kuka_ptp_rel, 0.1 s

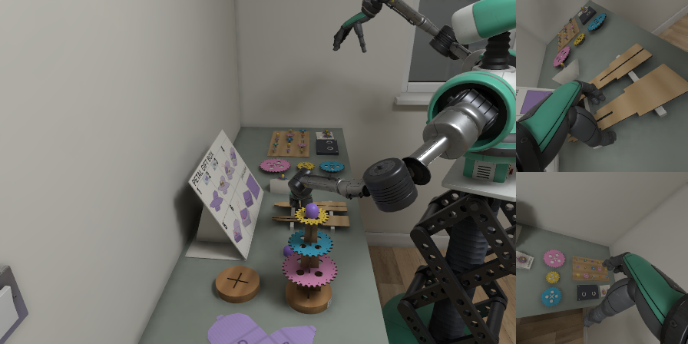R joints 112 45 -71 90 -103 96 -137, 531 -191 514, 0 0 -100, 100 0 0, 96, tips 15 -12 123, 21 106 124, 4 106 125, -13 107 122, -28 104 102. L joints 37 67 -58 94 99 -43 -52, 441 274 30, -1 -1 -100, -50 86 -1, 64, tips 15 -8 124, 24 -86 125, 6 -86 125, -10 -40 66, -21 -39 59. Torso joints 326. Base. Camera -107 1247 751, 55 -71 -44, -80 -60 -3

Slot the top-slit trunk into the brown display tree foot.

L: PTP_REL {A1 -0.02, A2 -0.13, A3 -0.03, A4 -0.12, A5 -0.06, A6 0.04, A7 -0.03}
